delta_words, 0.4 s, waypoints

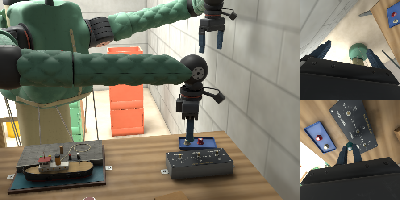R 121 449 909, 0 100 0, -17 0 -99, 18. L 249 260 1326, 0 100 0, -72 0 -70, 110. Camera 1349, 0 34 94, 100 1 0

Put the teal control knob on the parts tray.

R right 64 down 23 away 90 tipaway 0 close 18 L right 0 tipaway 0
